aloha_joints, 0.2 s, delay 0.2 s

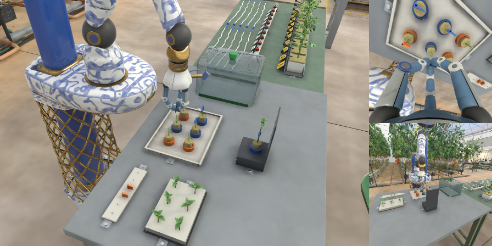R joints -18 14 -24 135 10 32 70, 369 -26 110, -1 -1 -100, 10 -100 1, 3, tips 0 -9 147, 8 5 147, -9 5 147. Torso joints 589. Base. Camera 726 -745 719, -32 69 -65, 90 43 3
[-0.310, 0.251, -0.418, 2.365, 0.177, 0.560, 1.226, 0.02, 0.000, -0.009, 0.147, 0.008, 0.005, 0.147, -0.009, 0.005, 0.147, 0.589, 0.000, 0.000, 0.000]

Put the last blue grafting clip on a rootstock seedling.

[-0.289, 0.291, -0.402, 2.369, 0.213, 0.520, 1.197, 0.00, 0.000, -0.004, 0.144, 0.002, 0.002, 0.143, -0.002, 0.001, 0.143, 0.589, 0.000, 0.000, 0.000]
